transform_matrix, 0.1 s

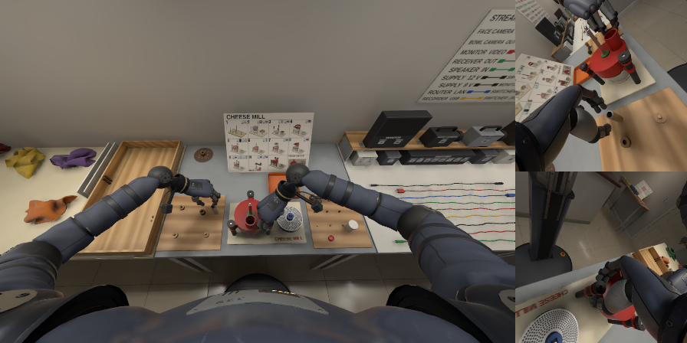R 351 -48 990, 1 1 -100, -62 78 0, 32, tips 15 24 124, 23 70 125, 7 71 125, -10 40 66, -21 39 59. L 442 201 963, 0 0 -100, -18 98 0, 29, tips 15 -24 124, 24 -69 125, 7 -69 125, -10 -40 66, -21 -39 60. Base. Head 0 54. Camera 123 -1 1625, 58 0 -81, 0 -100 0
right matrix: -0.781 -0.625 0.012 0.351 -0.625 0.781 0.007 -0.048 -0.014 -0.002 -1.000 0.990; gripper: 0.032; thumb: 0.015 0.024 0.124; index: 0.023 0.070 0.125; middle: 0.007 0.071 0.125; ring: -0.010 0.040 0.066; little: -0.021 0.039 0.059
left matrix: -0.983 -0.183 0.004 0.442 -0.183 0.983 0.001 0.201 -0.004 0.000 -1.000 0.963; gripper: 0.029; thumb: 0.015 -0.024 0.124; index: 0.024 -0.069 0.125; middle: 0.007 -0.069 0.125; ring: -0.010 -0.040 0.066; little: -0.021 -0.039 0.060
base: 0.000 0.000 0.000
head: 0.000 0.948

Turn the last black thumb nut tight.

right matrix: -0.396 -0.918 0.004 0.351 -0.918 0.396 0.007 -0.046 -0.008 -0.001 -1.000 0.991; gripper: 0.026; thumb: 0.015 0.027 0.124; index: 0.023 0.068 0.125; middle: 0.007 0.068 0.125
left matrix: -0.983 -0.183 0.004 0.442 -0.183 0.983 0.000 0.201 -0.003 -0.001 -1.000 0.963; gripper: 0.030; ring: -0.010 -0.040 0.067; little: -0.021 -0.039 0.059
